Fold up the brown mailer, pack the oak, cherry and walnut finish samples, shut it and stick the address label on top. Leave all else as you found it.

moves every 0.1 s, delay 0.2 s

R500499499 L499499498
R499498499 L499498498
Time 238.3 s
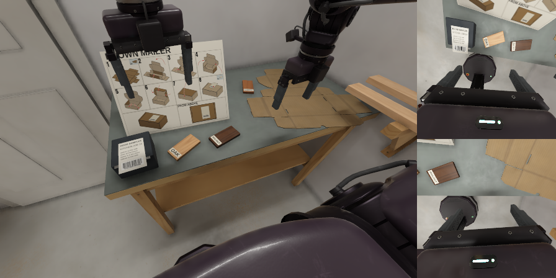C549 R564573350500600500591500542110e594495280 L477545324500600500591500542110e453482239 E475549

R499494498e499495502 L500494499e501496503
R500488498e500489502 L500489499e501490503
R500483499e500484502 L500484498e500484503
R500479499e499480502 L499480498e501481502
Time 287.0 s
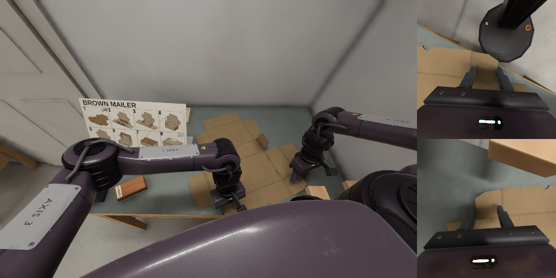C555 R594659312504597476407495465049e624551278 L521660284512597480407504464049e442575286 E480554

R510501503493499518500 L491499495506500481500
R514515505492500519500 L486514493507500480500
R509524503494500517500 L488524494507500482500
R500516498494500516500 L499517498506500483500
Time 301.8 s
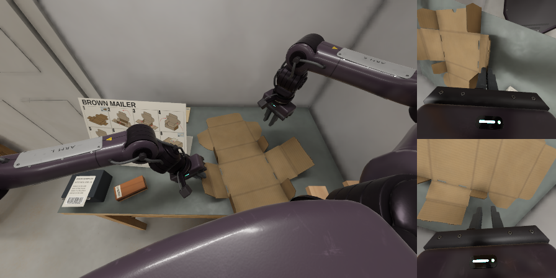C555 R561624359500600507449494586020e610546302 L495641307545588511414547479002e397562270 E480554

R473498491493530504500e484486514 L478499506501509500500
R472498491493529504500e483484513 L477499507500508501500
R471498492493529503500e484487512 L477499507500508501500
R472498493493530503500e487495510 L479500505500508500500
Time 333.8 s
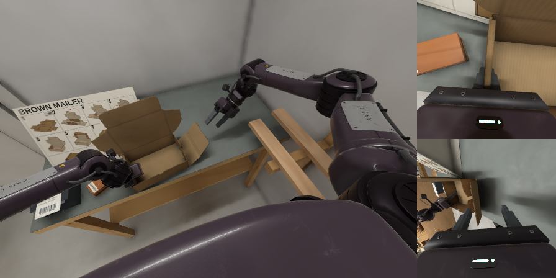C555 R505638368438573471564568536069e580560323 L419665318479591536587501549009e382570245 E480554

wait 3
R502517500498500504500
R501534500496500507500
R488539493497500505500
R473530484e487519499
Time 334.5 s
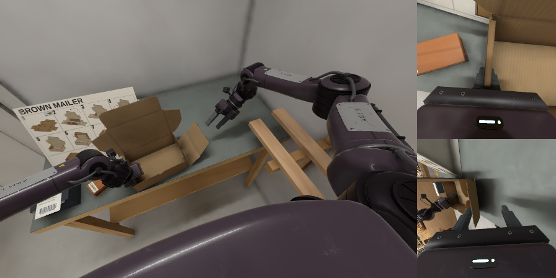C555 R506644369435570469561572534069e579562324 L419665318479591536587501549009e382570246 E480554

R468506478501502502500e507510495
R470482478502504503500
R476477480502505504500
R477483481502504504500
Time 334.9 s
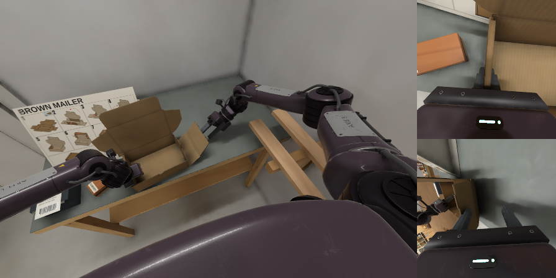C555 R495652362431566470558575533069e576570323 L419665318479591536587501549009e382570245 E480554

R472488481501503504500
R465490480499501504500
R464496479
R465502479
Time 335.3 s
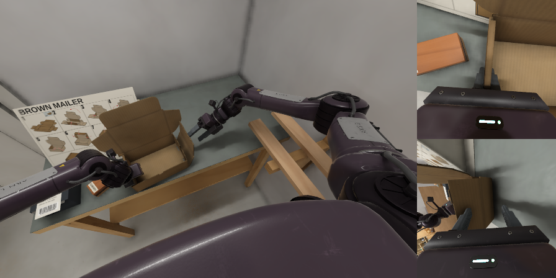C555 R482645354426562475555578531069e583572319 L419665318479591536587501549009e381570245 E480554

R470510481502500497500e482505506
R476515485504500493494e480502507
R484515490508501488500
R490514493513502483486
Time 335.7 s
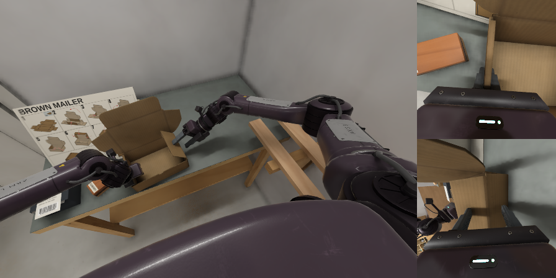C555 R468647346428564475557576532069e578575320 L419665318479591536587501549009e382570245 E480554

R495514496518504479500
R499514498521505477477
R500514498523504477500
R499515498523502478492e460494508
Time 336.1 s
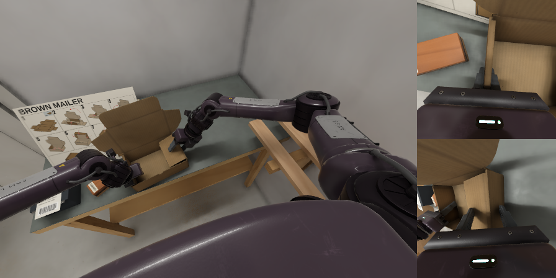C555 R465653344447585496576549542051e570574323 L419665318479591536587501549009e382570245 E480554

R501517500521502482500e462497505
R501518500517501488494
R503517500511500493500
R503515500506500497483
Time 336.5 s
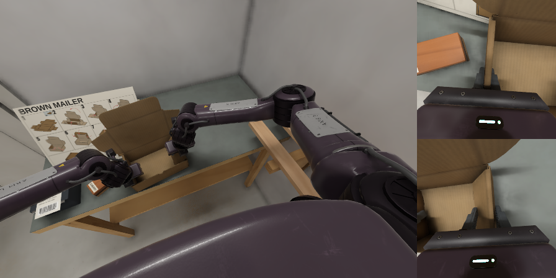C555 R466658345475593529587508549036e556571327 L419665318479591536587501549009e382570246 E480554

R507510502503500499500
R509507503500500500490
R509507503500500499490
R508506502500500498490
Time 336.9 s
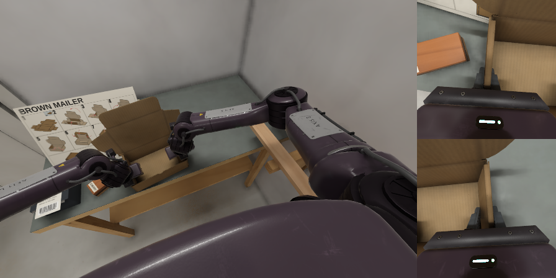C555 R467661346478590537587501549026e552572327 L419665318479591536587501549009e382570246 E480554

R507506502500500497490
R507506502501500497490
hold
R506507502501500496490
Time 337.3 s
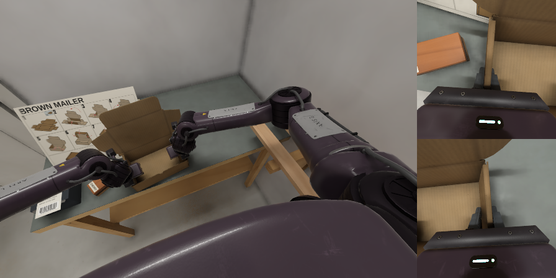C555 R468661346477590536587503549022e555572327 L419665318479591536587501549009e382570246 E480554

R506507501501500496490
R506507502500500496490
hold
hold
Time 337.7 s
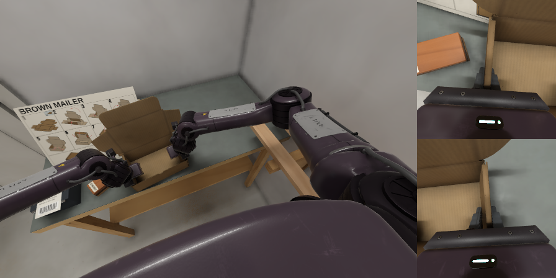C555 R468661346476590536587503549020e555572327 L419665318479591536587501549009e382570246 E480554

hold
R503505499501500497511
R500504498
R500505498
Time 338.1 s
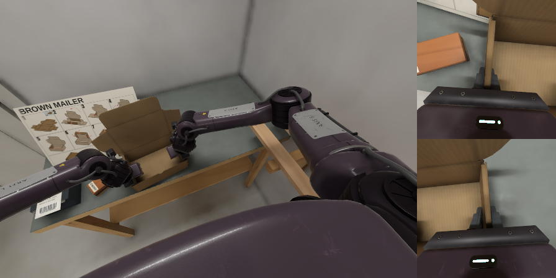C555 R468661346477590536587502549019e555572327 L419665318479591536587501549009e382570246 E480554

R500507498
R500509498500500498500
R501505501500500499488
R505501502
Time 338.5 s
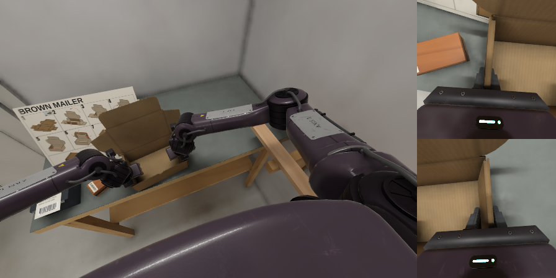C555 R467662345479591537587501549030e553573326 L419664318479591536587501549009e382570246 E480554

R507498503500501500481
R505497503
R503497502
R503497502501500499500
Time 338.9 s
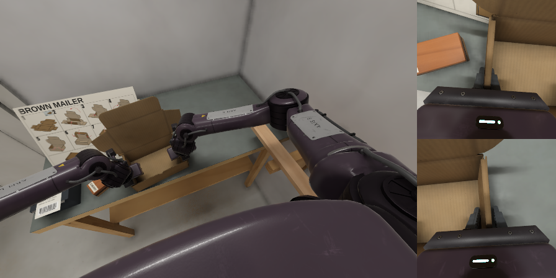C555 R468663346479591536587501549030e554573326 L419664318479591536587501549009e382570246 E480554

hold
hold
R503500502500500500486
R501500500
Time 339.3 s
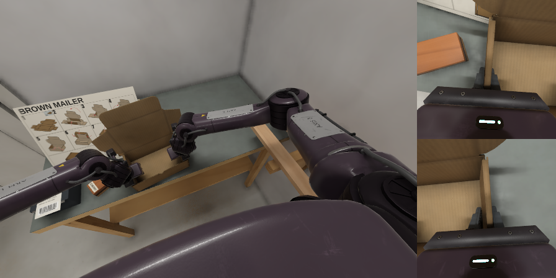C555 R469662346479591537587500549019e554573326 L419664318480591536587500549009e382570246 E480554

L500505499
hold
hold
R499503499
R499506499e496500500
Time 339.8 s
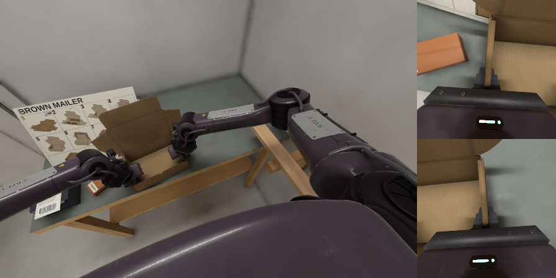C555 R469663346479591537587500549009e554573326 L419664318479591536587501549009e382570246 E480554

R499509499
R499512499
R500514499
R500515498
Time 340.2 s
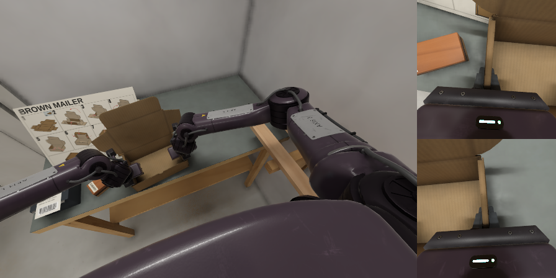C555 R469663347479591537587500549009e553573326 L419665318479591536587501549009e382570246 E480554

R500515498
R500515498
hold
R500515498500500500500
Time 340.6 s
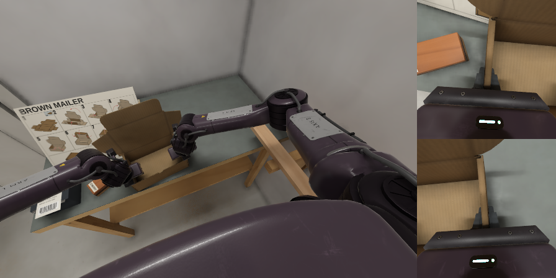C555 R469664347479591537587500549010e553573327 L418665319479591536587501549009e381570247 E480554

hold
hold
R499500500 L499501500500500500500
hold
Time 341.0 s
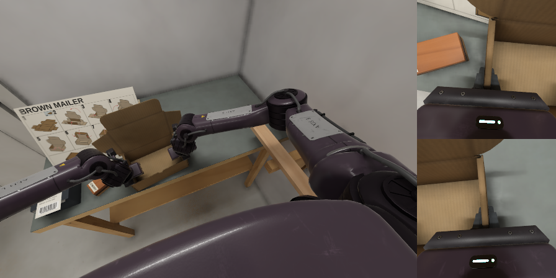C554 R468665347480591537587500549009e552574327 L418665319479591536587501549009e381570247 E480554

hold
hold
R501500499
R501499499500500500500 L501499499500500500500
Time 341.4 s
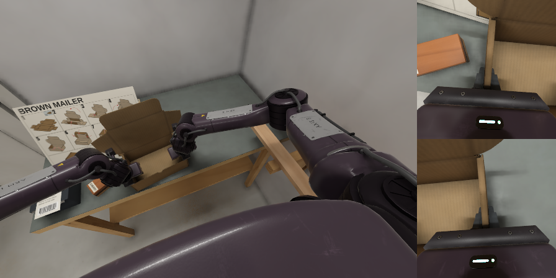C555 R469664346480591536587500549009e554573325 L419664318480591535587500549009e382570245 E480554

hold
hold
hold
R501499499501500500525 L501499499500500500525
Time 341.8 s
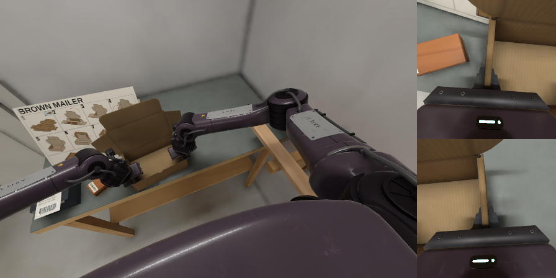C555 R469664346480591536587500549009e554573325 L419664318480591535587500549009e382570245 E480554

hold
hold
hold
R501500499500500500500
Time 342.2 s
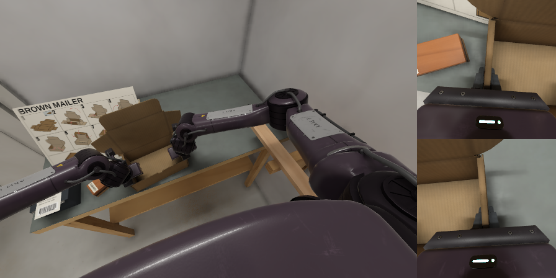C555 R469664346480591536587500549010e554573325 L419664318480591536587500549019e382570245 E480554

hold
R501502499501500499500 L501502499500500502500
R503506499503500497500 L500505497499500505500
R504510499504500496500 L499508496498500507500
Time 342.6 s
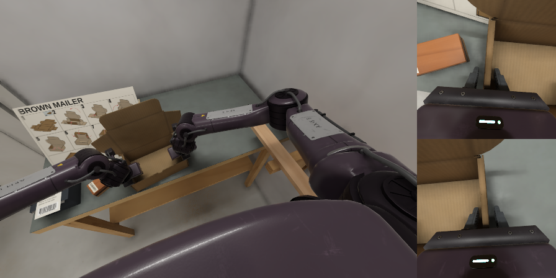C555 R469664346480591536587499549034e554573326 L419664318480591535587500549034e382570245 E480554

R505511499503500496500 L499509496498500506500
R504511499502500496500 L501510496498500504500
R503511499
hold
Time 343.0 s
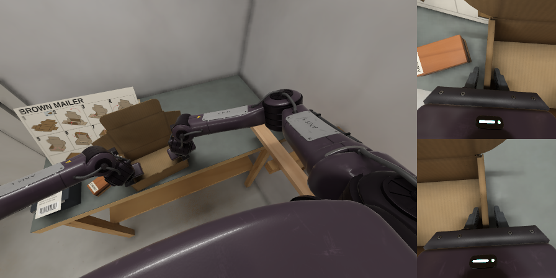C555 R469665347485591539587493549034e550574326 L417665318474591533587508549034e384571249 E480554

L501509497500500503500
hold
hold
R502486497496501498500 L503486497497499497500
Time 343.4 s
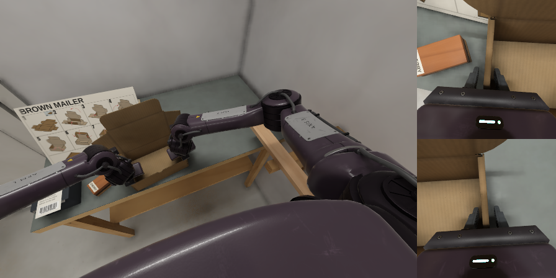C555 R469665348486591539587492550034e549574326 L417665319473591532587508549034e384571250 E480554

R502461496489501497500e497482506 L505461497494499493500e494483499
R499442498487501497500e494468508 L504444500494499492500e494475502
R501440496487500497526e493457508 L503445496493501492540e493471500
R504449499492491501500e507455507 L495462493495512495540
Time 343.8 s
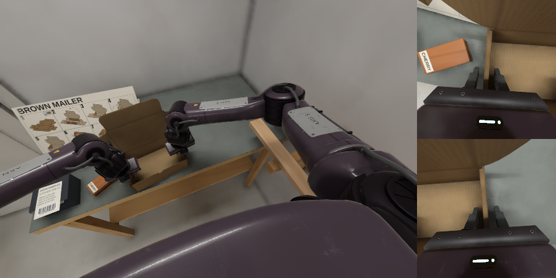C555 R470653346488595528587496550034e550570326 L419654317480594526587505548034e383567248 E480554

R507460504499481505500e526464504 L485482492497524498540
R509469507504475508500e539482500 L481493491498530499540
R510473509506472511500 L480495491498531500540
R510474509507471512500 L479497491499531501538
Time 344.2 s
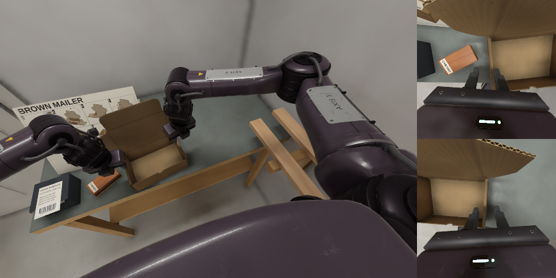C555 R471633347481597518575503566042e555553329 L415640315493597522597501525036e378558242 E480554

R510474508508470511500 L479500492499532500500
R510474508508470511500 L476507495498532500500
R510474507507470512500 L474513498499531500500
R511475507507470511500 L474516498499531500500
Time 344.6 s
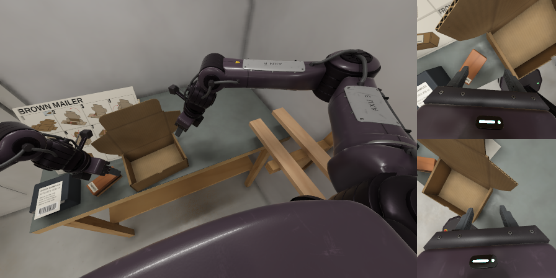C555 R475622351457589514537503593060e575550326 L405640311504598521597501477082e374556231 E480554

R511474506508470511500 L475514498499529501500
R511473506508470512500 L485508499500518501500
R512474506508470512500 L496502499500506500500
R512474505508470511500
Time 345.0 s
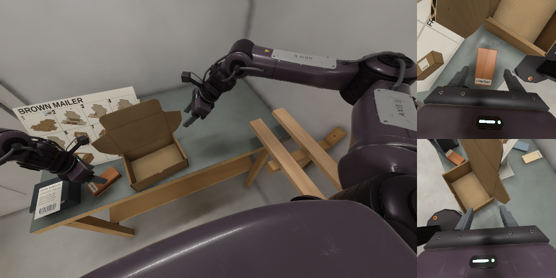C555 R479611353441581502498496600060e588549321 L394646311512598516580501440082e374557229 E480554

R512476504507472510500e495488503
R507485502504483507500 Le501498505
hold
R501500498500499500500
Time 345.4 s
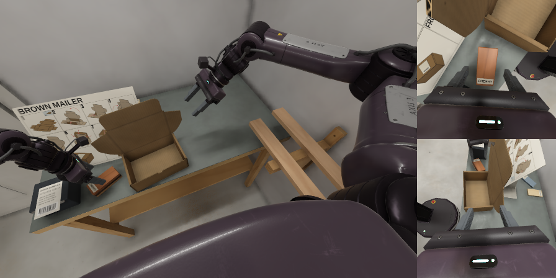C555 R485599357431570480454480586060e590545319 L393647311513598516577500436082e374557230 E480554

R501500498
hold
hold
hold
L500499498
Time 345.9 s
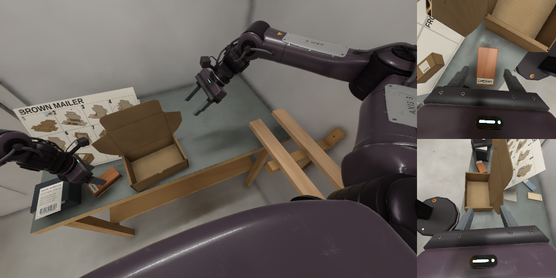C555 R485600356431569478452479585060e590545319 L393648311512598516577500436082e374557230 E480554

R501500498 L500499497
hold
R501500499
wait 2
L500514501
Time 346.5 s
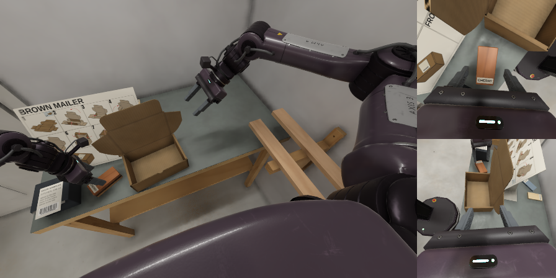C555 R485600356431569478452479585060e590545319 L393648310512598516577501436082e374557229 E480554

L500529502
L500535501
L499532500
L500524499
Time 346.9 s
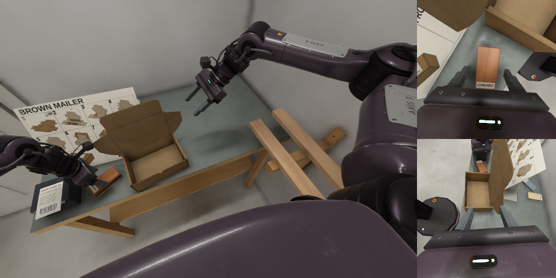C555 R485600356431569478452479585060e590545319 L393656311513598515577500436082e375559231 E480554

L500515499
L501506499
hold
L501499499
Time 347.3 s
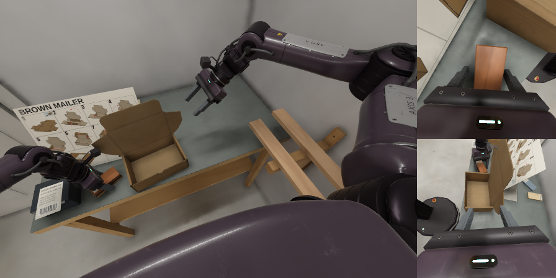C555 R485600356431569478452479585060e590545319 L393666311513598515577500436082e376564234 E480554

L500500499500500500460
L500500499500501500460
L501499500500501500460
hold
hold
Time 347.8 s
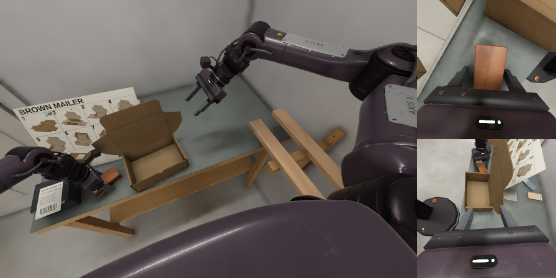C555 R485600356431569478452479585060e590545319 L393666311513598515576500435082e376564234 E480554

L500499499500499500472
hold
hold
hold
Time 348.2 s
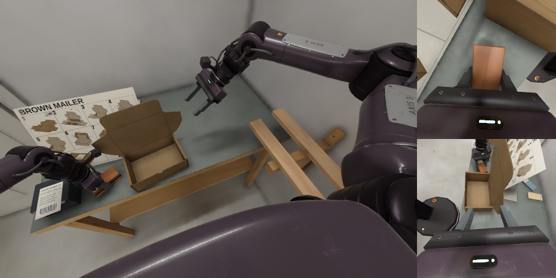C555 R485600356431569478452479585060e590545319 L393666311513598515576500436055e376564234 E480554

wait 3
L501493499
L502484498501501500500e498493500
L505468496e495485492
L510454493
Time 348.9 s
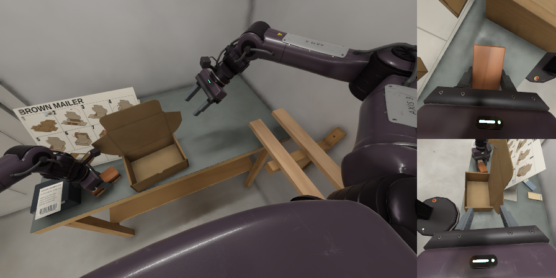C555 R485600356431569478452479585060e590545319 L393664311513598516577500436055e376564234 E480554

L516452493500501500500
L523460495499503500500
L532474502499505500500
L539486509500507500500
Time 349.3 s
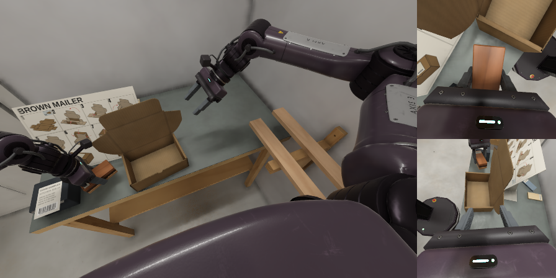C555 R485599356431569478452479585060e590544319 L398645309513598516575501434055e374556228 E480554

L543493512500507500500
L544495513500507499500e510501533
L542496514500508499500e512500534
L539497516500508500500e514501534
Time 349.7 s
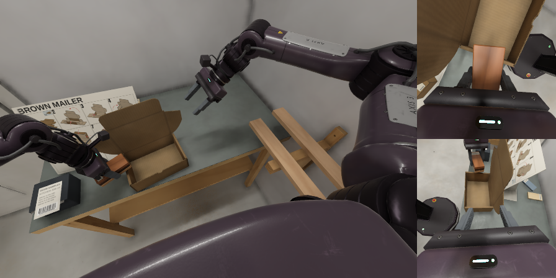C555 R485599356431569478452479585060e590545319 L415640313514598514568500427055e376555235 E480554

L537498518500508500500e517500536
L536498520501508500500
L536499520501507500500
L533499517500507500500
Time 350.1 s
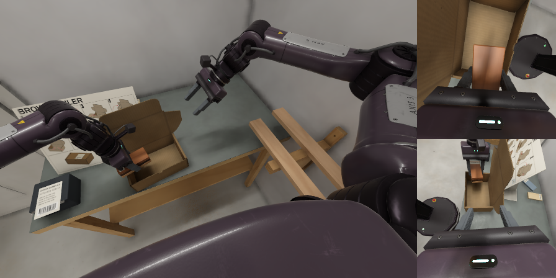C555 R485599356431569478452479585060e590545319 L432639321516598512559500419055e381555250 E480554

L520499510
hold
L499499498
hold
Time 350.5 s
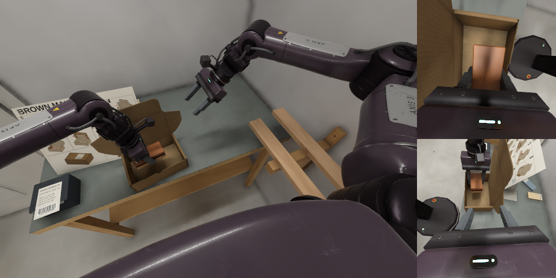C555 R485599356431569478452479585060e590545319 L443639327517598510552500415055e389556261 E480554

hold
hold
hold
L499499499
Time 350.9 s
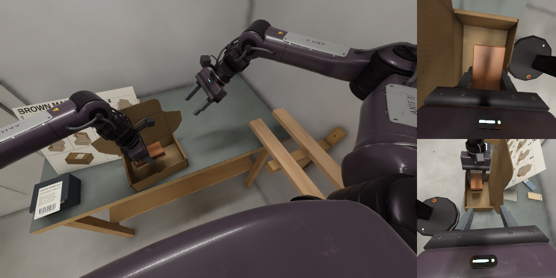C555 R485599356431569478452479585060e590545319 L443639327517598511552500415055e389556261 E480554

hold
hold
hold
L502521502
L504543506
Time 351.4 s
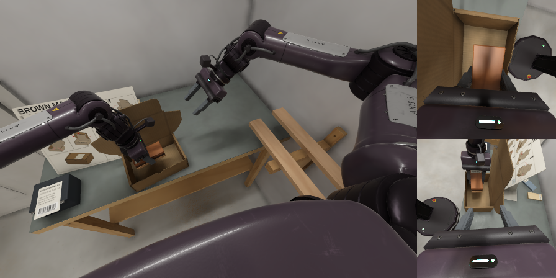C555 R485599356431569478452479585060e590545319 L443639327517598511552500415055e389556261 E480554

L505551506
L503547504
L501533501501500500500e509514505
L500517499501500500519
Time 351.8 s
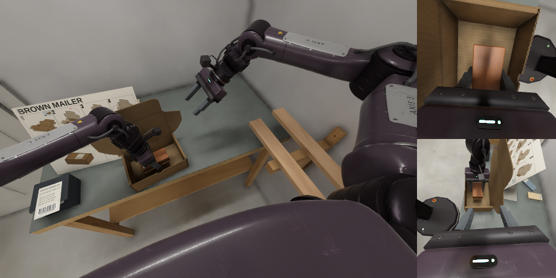C555 R485599356431569478452479585060e590545319 L445658330517598510552500415055e393563264 E480554

L501506499
hold
L500501498
hold
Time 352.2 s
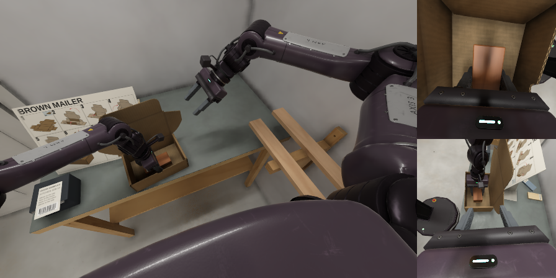C555 R485599356431569478452479585060e590545319 L445665330517598511552500415055e395568266 E480554

hold
hold
hold
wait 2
R500494498e497495502 L500494499e502495502
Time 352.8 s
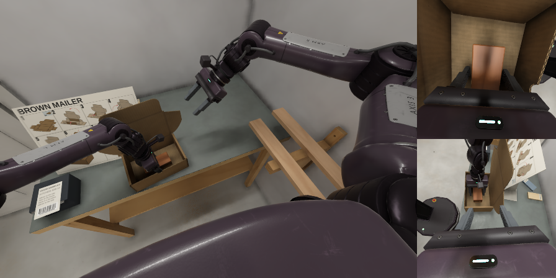C555 R485599356431569478452479585060e590545319 L445665330517598511552500415074e395568265 E480554

R500486498e497487502 L500486499e502487502
R500479498e496481502 L500479499e502481502
R500475498e496478502 L500475498e501478501
R500474499e496477502 L500474499e501477501
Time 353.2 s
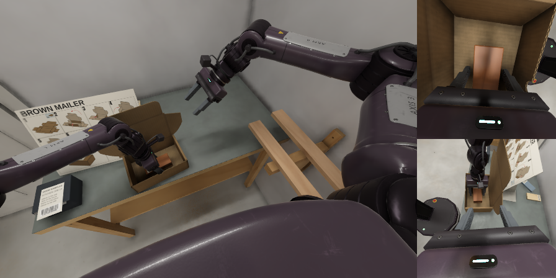C555 R485599356431569478452479585060e590546319 L445665330517598511552500415074e395569265 E480554

R499476499e496477502 L500476499e501478502
R499481499e496481502 L500481499e502482502
R500489498e496486502 L499489498e503487502
L500497498
